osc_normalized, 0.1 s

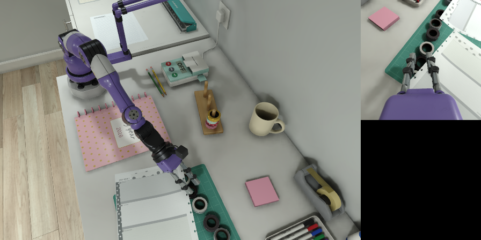R 559 202 54, 72 39 -58, 53 -84 9, 23. Camera 815 63 768, -55 22 -81, 38 93 0

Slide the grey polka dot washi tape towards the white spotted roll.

[0.053, 0.030, -0.027, -0.006, 0.018, 0.000, 0.43]
